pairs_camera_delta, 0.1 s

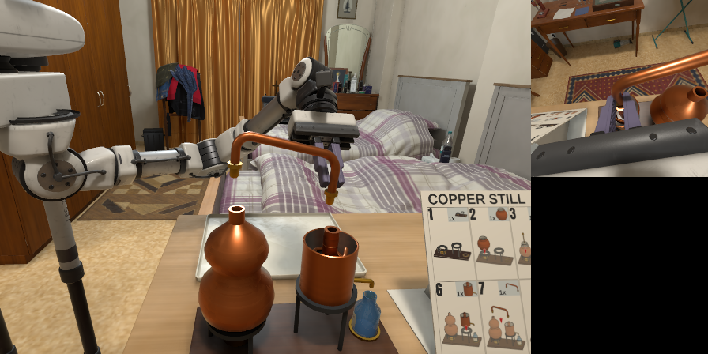R 104 3 489, 6 87 -50, -98 -3 -18, 13. Base. Camera 477, 3 -94 -34

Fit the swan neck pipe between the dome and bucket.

position x=+4 y=+11 z=-5 rotation rx=+0.3 ry=+3.8 rz=-2.0 grip=-13
